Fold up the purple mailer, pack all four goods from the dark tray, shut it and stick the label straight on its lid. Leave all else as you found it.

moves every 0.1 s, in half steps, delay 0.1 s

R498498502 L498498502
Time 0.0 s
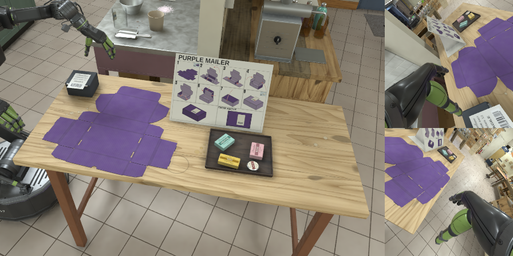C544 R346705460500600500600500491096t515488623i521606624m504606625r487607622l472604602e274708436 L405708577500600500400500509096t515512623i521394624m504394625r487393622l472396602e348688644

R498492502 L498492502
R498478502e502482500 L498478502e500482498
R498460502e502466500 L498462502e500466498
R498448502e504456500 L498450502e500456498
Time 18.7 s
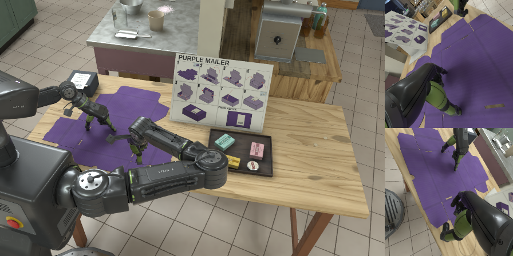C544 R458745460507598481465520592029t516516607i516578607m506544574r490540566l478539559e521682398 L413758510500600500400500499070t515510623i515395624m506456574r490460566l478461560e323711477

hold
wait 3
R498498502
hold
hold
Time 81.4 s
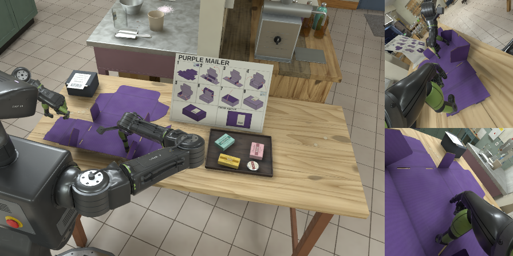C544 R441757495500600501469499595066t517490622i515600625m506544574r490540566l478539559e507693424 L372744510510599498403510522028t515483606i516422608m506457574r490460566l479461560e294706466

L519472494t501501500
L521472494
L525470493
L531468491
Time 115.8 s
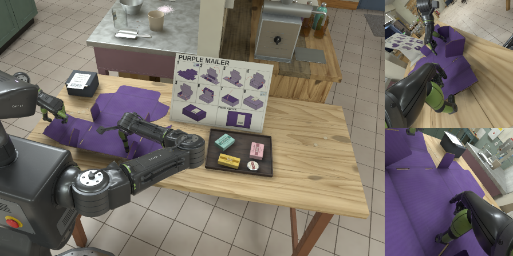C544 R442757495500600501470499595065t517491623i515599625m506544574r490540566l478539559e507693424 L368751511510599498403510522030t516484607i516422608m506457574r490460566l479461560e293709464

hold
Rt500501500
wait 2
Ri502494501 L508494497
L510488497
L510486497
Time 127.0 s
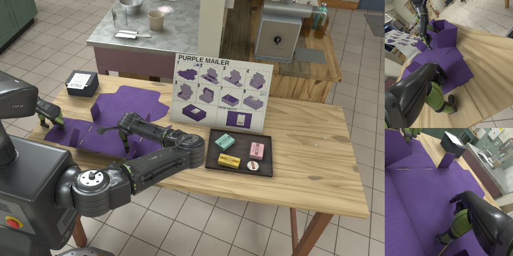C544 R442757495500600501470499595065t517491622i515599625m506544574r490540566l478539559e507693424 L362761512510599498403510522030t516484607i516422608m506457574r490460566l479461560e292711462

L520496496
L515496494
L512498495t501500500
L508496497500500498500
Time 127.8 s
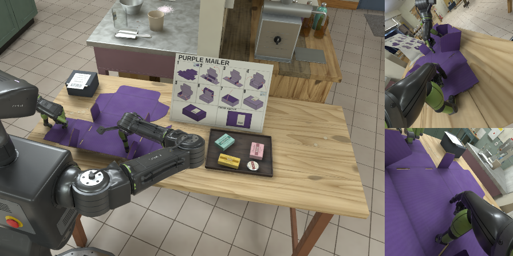C544 R442757495500600502470499595065t517490622i515599625m506544574r490540566l478539559e507693424 L366758511521598495405522522031t516486608i516422608m506457574r490460566l479461560e292713461

L502462498490500465500
L506460497490500465500t500498499
L508460497492500465500t500498499
L510462497492500465500
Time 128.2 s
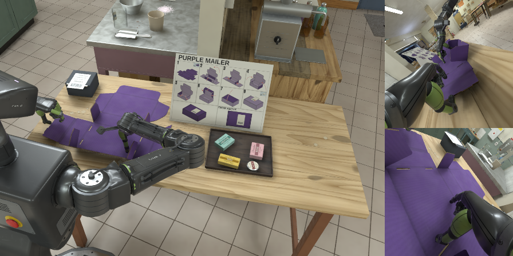C544 R442757495500600502470499595065t517490622i515599625m506544574r490540566l478539559e507693424 L367750511545589490414546519030t516485607i516422608m506457574r490460566l479461560e291716458

L512464495493502469500t500498499e504510498
L513466495493502475500
L517468494494500483500
L519472494497500488500
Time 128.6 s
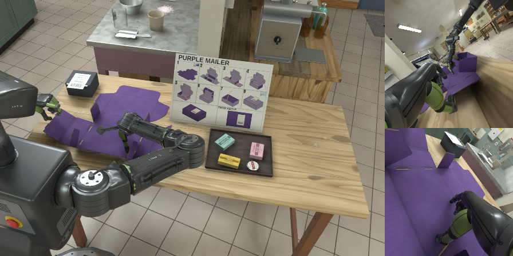C544 R442757495500600502470499595065t517490622i515599625m506544574r490540566l478539559e507693424 L369742511562577486425564517028t516483606i516422608m506457574r490460566l479461560e292717458

L519474494t500501500
L519476494500500498500
L523478493
L525478493
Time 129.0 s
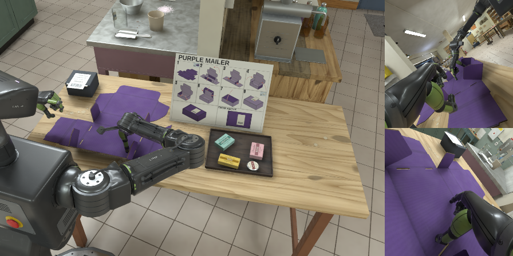C544 R442757495500600501470499595065t517490622i516599625m506544574r490540566l478539559e507693424 L374737509565574485428567517029t516483607i516422608m506457574r490460566l479461560e292717458

L527478493t500501500
L533476490
L541474488500500504500
L551472487503500508500
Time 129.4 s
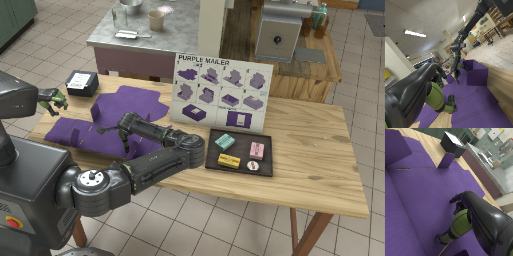C544 R442757495500600501470499595065t517490622i516599625m506544574r490540566l478539559e507693424 L380733508565575485427567517029t516484607i516422608m506457574r490460566l479461560e294717460

L561472483505500513500e514482523
L566474481506500519500e519474530
L570478480506500521500
L571480482504500522500
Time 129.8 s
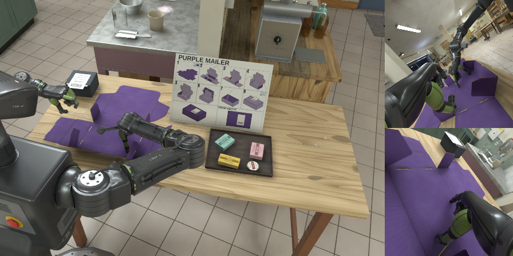C544 R442757495500600501470499595065t517490622i516599625m506544574r490540566l478539559e507693424 L393728505555582487420557519029t516484607i516422608m506457574r490460566l479461560e299713466

L551468487503498514500
L523454493
Rt499501501 L508448495
Ri501492502 L506450495
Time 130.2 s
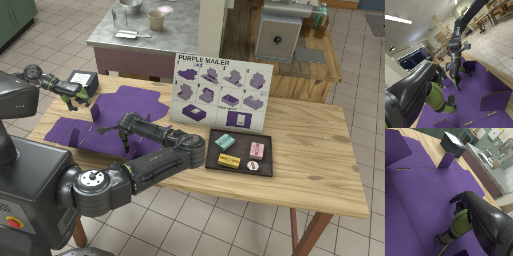C544 R442757495500600501470499595065t517490622i516599625m506544574r490540566l478539559e507693424 L402721503548587489415550519029t516484607i516422608m506457574r490460566l479461560e302708471

L506468497
hold
hold
Rt499502500
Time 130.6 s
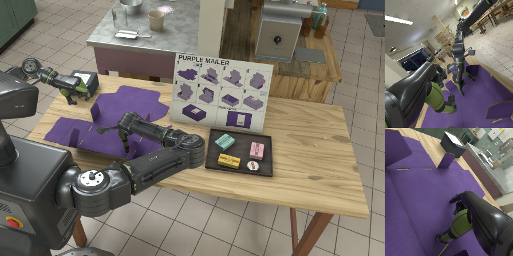C544 R441757495500600501470499595065t517491623i515599625m506544574r490540566l478539559e507693424 L402716503549587489416550519029t516484607i516422608m506456574r490460566l479461560e303707472

Rt499501500 L500498498
hold
Rt500501500
hold
hold
hold
hold
hold
hold
Rt501501500
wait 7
Ri502493502
hold
hold
hold
hold
Ri502494501
Ri502495501
hold
hold
L496488502
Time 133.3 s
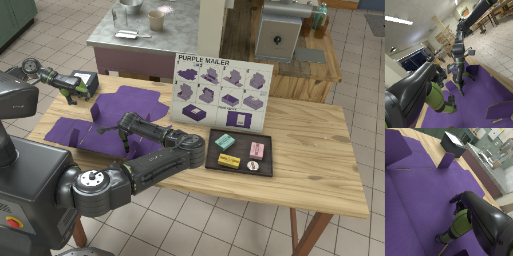C544 R442757495500600501470499595065t517491622i516599626m506544574r490540566l478539559e507693424 L402716503549587489416550519029t516484607i516422608m506457574r490460566l479461560e303707472

L489480507500500504500
Ri501495501 L469492513503500510500e488478501
L447518516504500516500e477480494
L425550518506500521500e466490483
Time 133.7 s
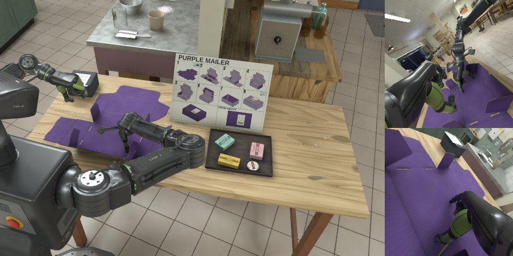C544 R442757495500600501470499595065t518491622i516599625m506544574r490540566l478539559e507693424 L396715505543590490412544520029t516484607i516422608m506457574r490460566l479461560e300703471

L411578517507500527500e461496478
L407594516507500529500e463500476
L411598515507500527500e469504477
Ri502494501 L419602515505502526500e478508480
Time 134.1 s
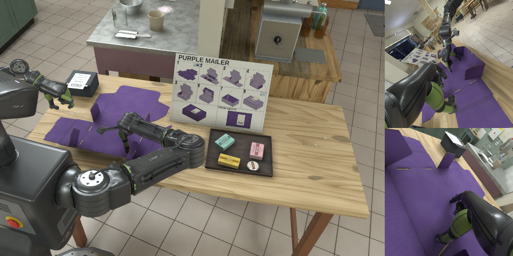C544 R442757495500600501469499595065t517491622i515599625m506544574r490540566l478539559e507693424 L376735509524597495406525521029t516484607i516422608m506457574r490460566l479461560e292703466

L427606514505500524500
L447598512504500518500
Ri502493502 L464588506503500512500
Ri502492502 L484562502
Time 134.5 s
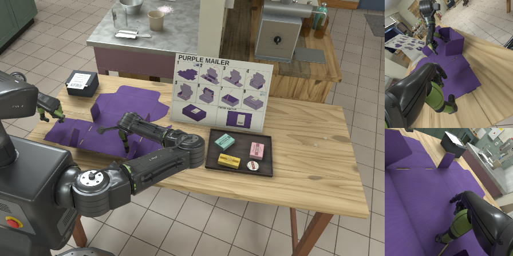C544 R442757495500600501470499595065t517491622i516599625m506544574r490540566l478539559e507693424 L363757512511599497403512522029t516484607i516422608m506456574r490460566l479461560e291708463

Ri501492502 L496534498502500502500
L500514498
hold
hold
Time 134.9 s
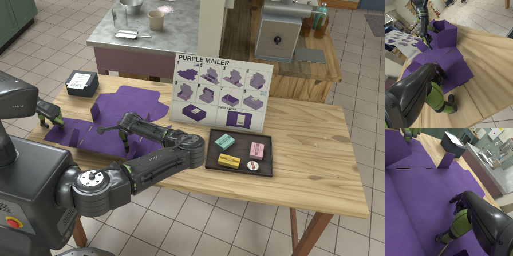C544 R442757495500600501469499595065t517491622i515599625m506544574r490540566l478539559e507693424 L362761512510599498403511522029t516484607i516422608m506457574r490460566l479461560e291709462

hold
L502498500
hold
hold
Lt499501500
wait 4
Ri502493502 L508498497
L515498494
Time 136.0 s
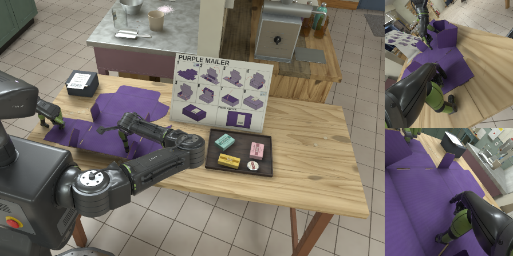C544 R442757495500600501469499595065t517491622i515599626m506544574r490540566l478539559e507693424 L363761512510599498403511522030t515484607i516422608m506457574r490460566l479461560e291709462

L519496494
L517496494t501500500
Ri502494501 L513498495
L508498497
